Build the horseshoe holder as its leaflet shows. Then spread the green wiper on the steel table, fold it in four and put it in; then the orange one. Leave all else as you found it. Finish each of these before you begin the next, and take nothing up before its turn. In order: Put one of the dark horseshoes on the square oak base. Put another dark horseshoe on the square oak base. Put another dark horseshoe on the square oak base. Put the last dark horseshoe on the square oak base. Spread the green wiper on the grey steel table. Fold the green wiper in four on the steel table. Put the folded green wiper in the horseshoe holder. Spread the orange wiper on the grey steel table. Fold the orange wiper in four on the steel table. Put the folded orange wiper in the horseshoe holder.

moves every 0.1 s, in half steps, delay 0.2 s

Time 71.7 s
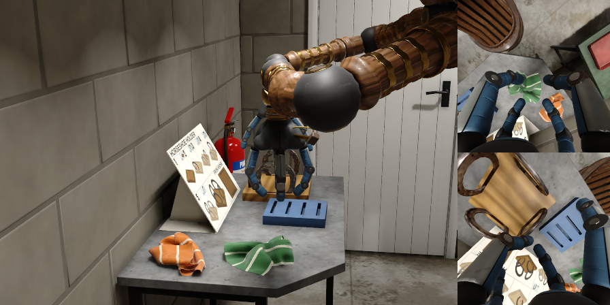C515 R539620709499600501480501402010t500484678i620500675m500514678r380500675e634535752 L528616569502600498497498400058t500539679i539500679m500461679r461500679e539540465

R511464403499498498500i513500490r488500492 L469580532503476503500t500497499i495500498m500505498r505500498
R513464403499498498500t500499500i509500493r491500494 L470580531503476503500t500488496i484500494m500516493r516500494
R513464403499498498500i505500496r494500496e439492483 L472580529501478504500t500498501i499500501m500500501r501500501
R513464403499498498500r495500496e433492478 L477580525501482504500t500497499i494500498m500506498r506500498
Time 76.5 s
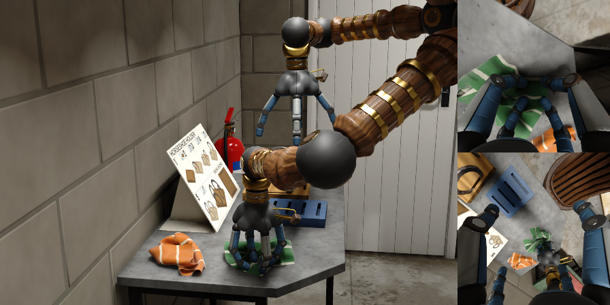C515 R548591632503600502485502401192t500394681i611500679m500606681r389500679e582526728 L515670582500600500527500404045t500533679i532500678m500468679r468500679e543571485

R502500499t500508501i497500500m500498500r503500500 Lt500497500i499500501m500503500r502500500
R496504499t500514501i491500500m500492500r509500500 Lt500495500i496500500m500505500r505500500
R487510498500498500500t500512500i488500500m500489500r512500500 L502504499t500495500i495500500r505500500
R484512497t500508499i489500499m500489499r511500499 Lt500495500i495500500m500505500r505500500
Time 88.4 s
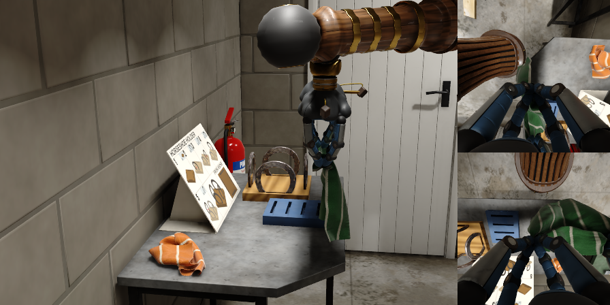C515 R567598628499600500417499444007t500488680i512501680m500514680r487500680e587538729 L559599582499600500418500442006t500512680i510501678m500486680r485499680e526516485

hold
R501500497
hold
hold
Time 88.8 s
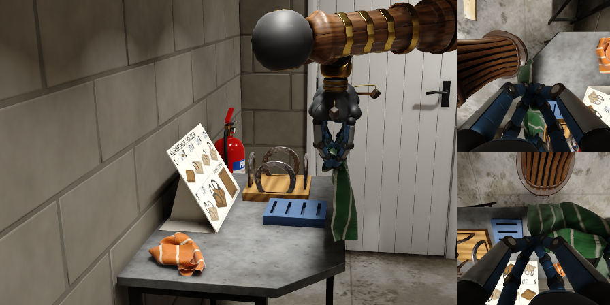C515 R574600630499600500416499445007t500488680i512501680m500514680r487500680e590540732 L565600584499600500416499445006t500512680i510501678m500486680r485499680e524518490

hold
R503498497
hold
R501500497
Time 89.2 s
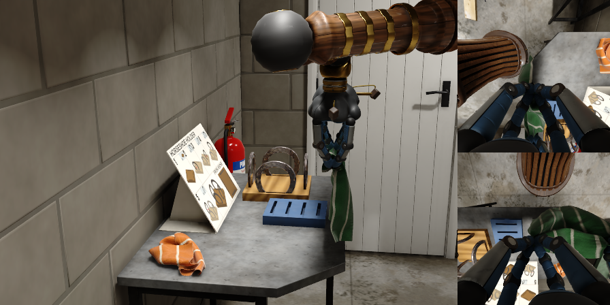C515 R574600630500600500416500445007t500488680i512501680m500514680r487500680e590540731 L564600584500600500416500445006t500512680i510501678m500486680r485499680e524518490

R502500499500502500500
hold
hold
hold
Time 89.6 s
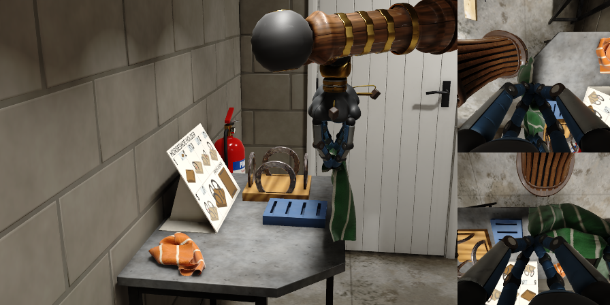C515 R574600629500600500416500446007t500488680i512501680m500514680r487500680e590540731 L564600584500600500416500445006t500512680i510501678m500486680r485499680e524518490

hold
hold
hold
hold
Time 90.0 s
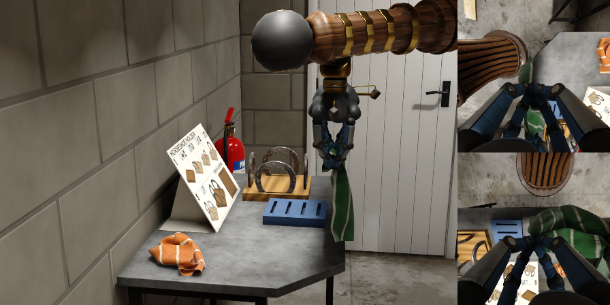C515 R574600630500600500416500446007t500488680i512501680m500514680r487500680e590540731 L564600584500600500416500445006t500512680i510501678m500486680r485499680e524518490

hold
hold
hold
hold
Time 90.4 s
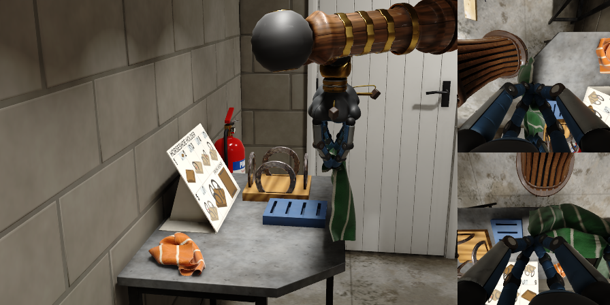C515 R574600629500600500416500446007t500488680i512501680m500514680r487500680e590540731 L564600584500600500416500445006t500512680i510501678m500486680r485499680e524518490

hold
hold
hold
hold
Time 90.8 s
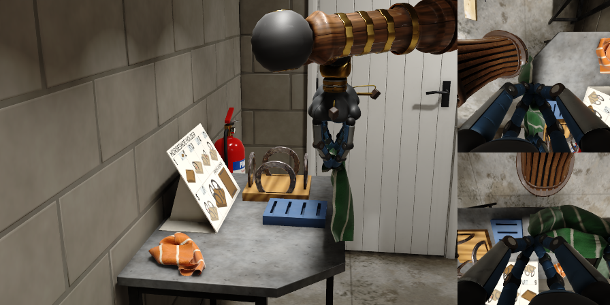C515 R574600629500600500416500446007t500488680i512501680m500514680r487500680e590540731 L564600584500600500416500445006t500512680i510501678m500486680r485499680e524518490

hold
hold
hold
hold
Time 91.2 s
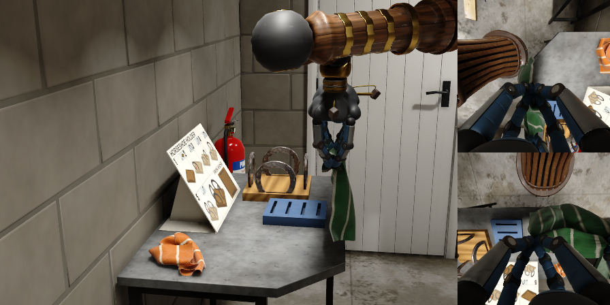C515 R574600629500600500416500446007t500488680i512501680m500514680r487500680e590540731 L564600584500600500416500445006t500512680i510501678m500486680r485499680e524518490

R482512502501500502500 L482512502501500502500
R460526507501500504500 L460526507501500504500
R439538512500500506500e510506503 L441538512502500506500e504510494
R425546515501500508500e507506502 L425546515503500508500e501510497
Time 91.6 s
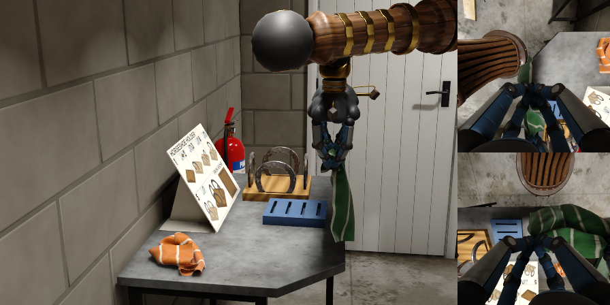C515 R573601630499600500416499446007t500488680i512501680m500514680r487500680e590541731 L563601585499600500416499445006t500512680i510501678m500486680r485499680e524518489

R419550517501500508500e504510499 L419550517501500508500
R419552517501500510500e501514496 L419552517501500510500
R421554516501500510500e497514492 L419552517503500509500
R423554516501500510500 L420554514503500509500
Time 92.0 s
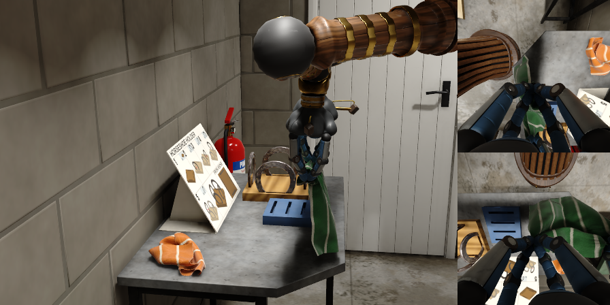C515 R556611633495600501416496446007t500488680i512501680m500514680r487500680e591542731 L547611588495600501416496445006t500512680i510501678m500486680r485499680e524521489

R421554516502500512500 L422554514504500511500
R423556516502500512500 L423554516504500511500
R427560514502500512500 L425560517504500511500
R429564514502500512500e490522482 L429564514502500512500
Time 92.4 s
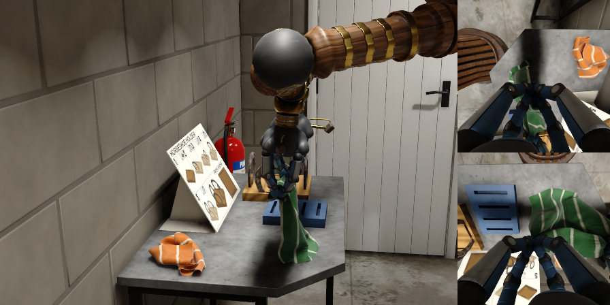C515 R538623637489599502416492446007t500488680i512501680m500514680r487500680e590546729 L528623592489599502417492445006t500512680i510501678m500486680r485499680e524527490

R435570514502500512500e489524480 L435570514502500512500
R441574512502500512500e492532477 L441574514504500511500
R446576510502500512500e494538477 L447576512504500511500
R452574508501500510500e493536475 L451572510504500511500
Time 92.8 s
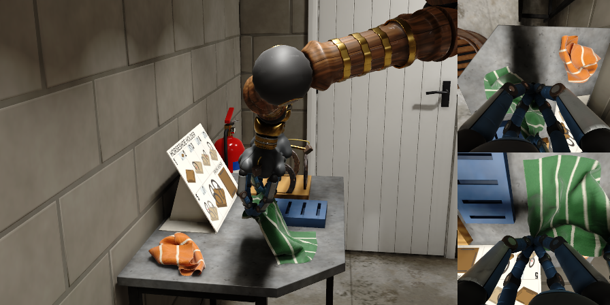C515 R522638641482598504417487445007t500488680i512501680m500514680r487500680e588551726 L512638595482598503418487445006t500512680i510501678m500486680r485499680e524535494

R462566507501500508500 L463566508503500508500
R470558506 L470558506502500506500
R475554502499500504500 L477554506502500506500e503530522
R478552503499500504500 L480552505
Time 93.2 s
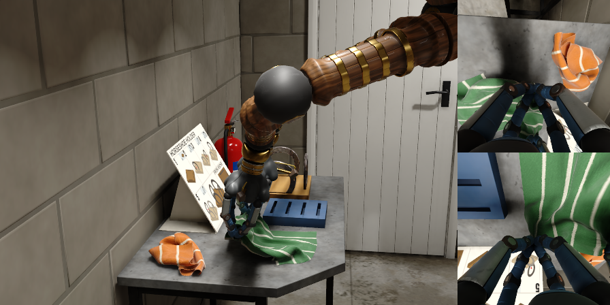C515 R510655643476597505418483445007t500488680i512501680m500514680r487500680e587559721 L500655598476597505418483445006t500512680i510501678m500486680r485499680e525544499

R484544503501500504500 L482542504501500504500
R490530501501500504500 L488530502
R496514499e495504491 L496514501
hold
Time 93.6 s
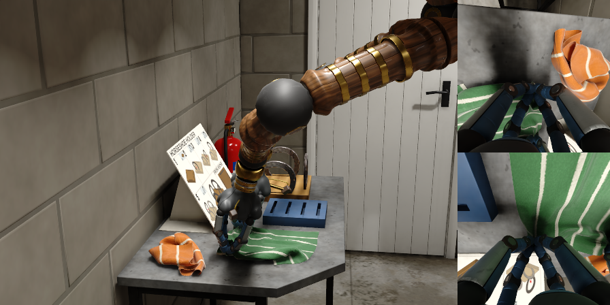C515 R505666644474596506418481445007t500488680i512501680m500514680r487500680e586565716 L495666599474596506419481445006t500512680i510501678m500486680r485499680e526550503

L502498499501500502500
hold
hold
R501498502i486499492m500485492r514500492 L501498497t500489494i491499494m500515491r515501491
